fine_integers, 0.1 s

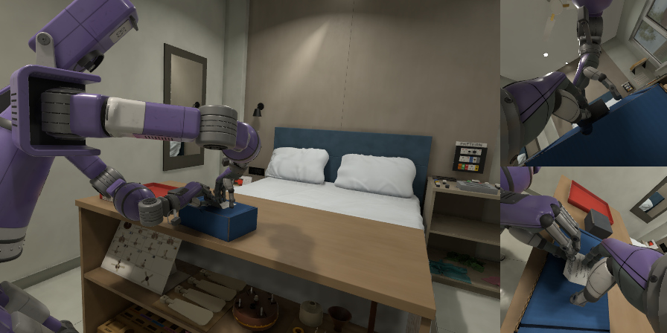R 553 -150 902, 0 -8 -100, 12 99 -8, 68, tips 15 6 125, 20 88 125, 4 89 125, -12 89 122. L 506 -123 910, 88 5 -47, -47 -2 -88, 0, tips 16 -40 125, 21 -53 125, 4 -52 126, -13 -52 122. Base. Camera -109 -898 1192, 72 68 -15, 69 -72 6
55336,-15031,90159,1827,31304,-1188,6756,1538,575,12468,2038,8803,12528,382,8859,12459,-1242,8877,12150,50641,-12317,90983,-15940,15122,-8996,0,1591,-3992,12463,2122,-5328,12510,444,-5239,12550,-1258,-5187,12179,0,0,0

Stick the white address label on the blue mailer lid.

55236,-15216,89156,1828,31381,-1648,7127,1542,572,12468,1960,9540,12517,481,8857,12656,-1238,8820,12146,50774,-12291,90906,-15961,15110,-8994,135,1591,-3792,12363,2133,-5481,12492,444,-5539,12450,-1229,-5345,12164,-5,-14,0
